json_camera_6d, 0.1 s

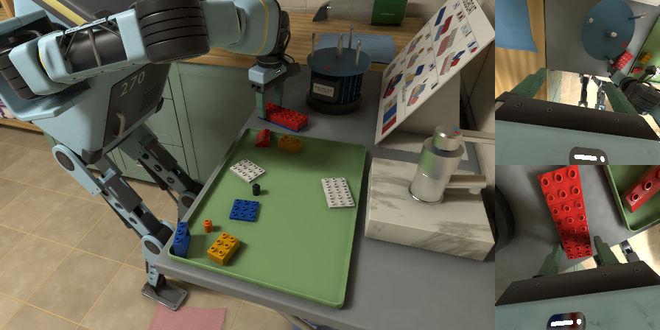R 60 -152 889, 4 77 63, -64 51 -57, 60. L 177 -477 845, 5 77 63, -40 60 -69, 110. Camera 475, -5 -77 -63
{"right": {"position": [0.060, -0.152, 0.889], "rotation": [0.763, 0.383, -0.520, -0.645, 0.506, -0.573], "gripper": 0.060}, "left": {"position": [0.177, -0.477, 0.845], "rotation": [0.913, 0.219, -0.344, -0.404, 0.595, -0.695], "gripper": 0.110}}

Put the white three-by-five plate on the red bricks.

{"right": {"position": [0.061, -0.164, 0.873], "rotation": [0.763, 0.383, -0.521, -0.645, 0.506, -0.573], "gripper": 0.060}, "left": {"position": [0.177, -0.477, 0.845], "rotation": [0.913, 0.219, -0.344, -0.405, 0.595, -0.694], "gripper": 0.110}}
